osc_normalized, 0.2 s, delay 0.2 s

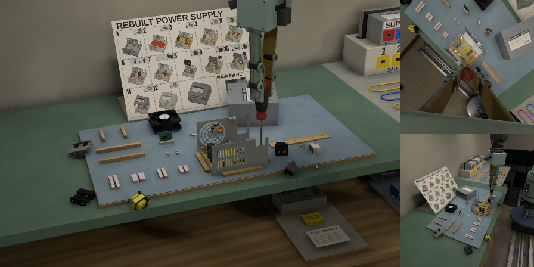R 714 535 216, 2 1 -100, 23 -97 -1, 30. Base. Camera -223 1558 816, 67 -59 -46, -67 -74 -3

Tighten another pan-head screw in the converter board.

[-0.003, 0.003, 0.001, -0.006, -0.003, 0.483, 0.76, 0.000, 0.000, 0.000]
